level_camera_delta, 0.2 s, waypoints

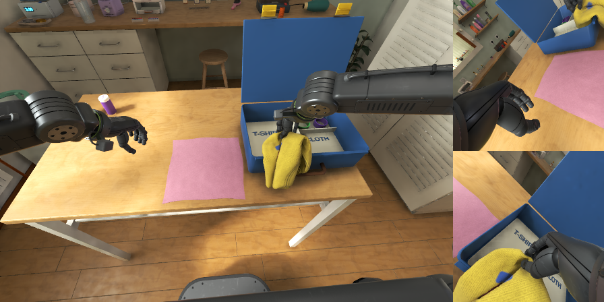R 169 415 385, 1 99 -17, -9 17 98, 0, tips 15 39 102, 18 51 106, 3 46 105, -10 41 102, -23 43 92. L -243 397 331, 0 100 0, -43 0 -91, 23, tips 12 -22 104, 17 -57 105, 3 -57 105, -10 -57 102, -24 -59 92. Base. Camera 540, 0 79 62, 100 0 0

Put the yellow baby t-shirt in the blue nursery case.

R500508505500500500500t501517491i498483493m500494497r500500500l500500500 L500500500500500500499t500500500l500501500 B500500500
